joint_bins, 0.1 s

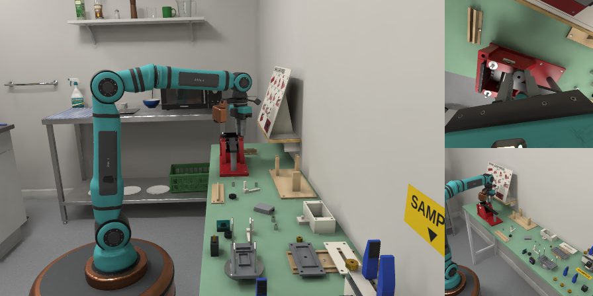R joints -31 0 97 0 84 169, 570 305 145, 0 -1 -100, 68 -74 1, 25. Camera 761 -1204 490, -17 95 -26, 98 17 -3

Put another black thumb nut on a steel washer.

128 128 128 128 128 90 80
